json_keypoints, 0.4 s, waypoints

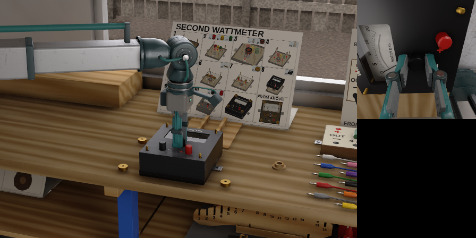R 847 430 84, 0 1 -100, -7 -100 -1, 26. Base. Camera 1167 -916 702, -22 90 -38, 97 24 1
{"arm": {"points": [847.8, 429.1, 203.7, 849.0, 452.8, 83.8, 845.9, 406.7, 83.6]}, "base": [0.0, 0.0, 0.000]}

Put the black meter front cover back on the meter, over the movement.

{"arm": {"points": [846.8, 429.5, 202.7, 849.4, 458.7, 82.7, 845.4, 400.5, 82.7]}}
